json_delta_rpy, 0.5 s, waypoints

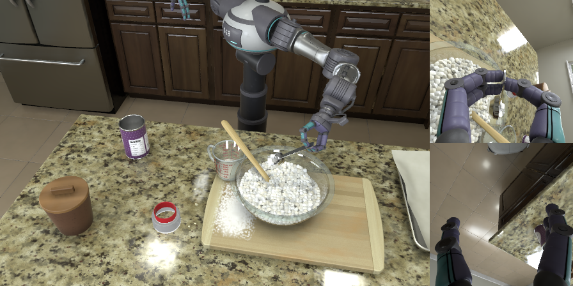R 274 -85 329, 0 0 -100, 0 100 0, 83, tips 0 -50 96, 8 49 97, -8 49 97. L 343 614 245, 84 30 -45, 54 -45 71, 0, tips 0 6 84, 8 -3 85, -8 -3 85. Camera 882 1056 843, -41 -64 -65, -83 56 -3

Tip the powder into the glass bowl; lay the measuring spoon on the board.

{"right": {"position": {"x": 0.2, "y": -0.2, "z": -0.1}}, "left": {"position": {"x": -4.0, "y": 11.1, "z": -1.8}, "rotation": {"roll": 2.0, "pitch": 1.9, "yaw": 1.8}, "thumb": {"thumb_x": 0.0, "thumb_y": -14.3, "thumb_z": -12.3}, "index": {"index_x": 0.0, "index_y": 12.9, "index_z": -11.8}, "middle": {"middle_x": 0.0, "middle_y": 13.0, "middle_z": -11.0}}}
